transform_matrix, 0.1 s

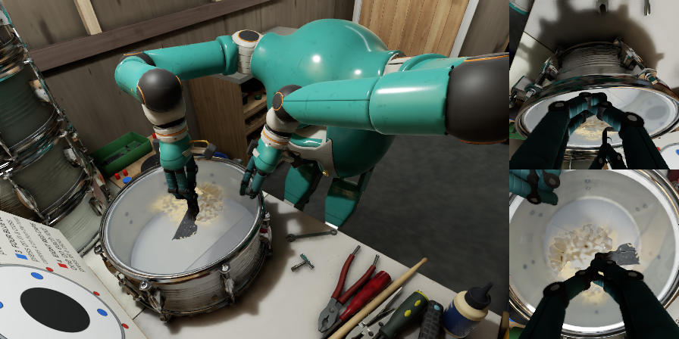R 495 -51 952, 3 3 -100, 87 49 4, 0, tips 0 -3 146, 12 3 146, -12 3 147. L 389 25 914, 34 -28 -90, 74 67 7, 0, tips 0 -5 140, 12 9 138, -12 -1 146. Base. Camera 718 377 1378, -55 -54 -64, -65 75 -7
right matrix: -0.487 0.873 0.033 0.495 0.873 0.486 0.028 -0.051 0.008 0.042 -0.999 0.952; gripper: 0.000; thumb: 0.000 -0.003 0.146; index: 0.012 0.003 0.146; middle: -0.012 0.003 0.147
left matrix: -0.583 0.740 0.335 0.389 0.688 0.669 -0.280 0.025 -0.432 0.067 -0.899 0.914; gripper: 0.000; thumb: 0.000 -0.005 0.140; index: 0.012 0.009 0.138; middle: -0.012 -0.001 0.146
base: 0.000 0.000 0.000

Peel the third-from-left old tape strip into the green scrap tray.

right matrix: -0.487 0.872 0.045 0.505 0.873 0.485 0.043 -0.046 0.016 0.060 -0.998 0.960; thumb: 0.000 0.027 0.125; index: 0.012 -0.020 0.132; middle: -0.012 -0.021 0.133
left matrix: -0.594 0.738 0.321 0.390 0.687 0.673 -0.275 0.028 -0.419 0.057 -0.906 0.897; thumb: 0.000 0.005 0.146; index: 0.012 -0.004 0.147; middle: -0.012 -0.004 0.147
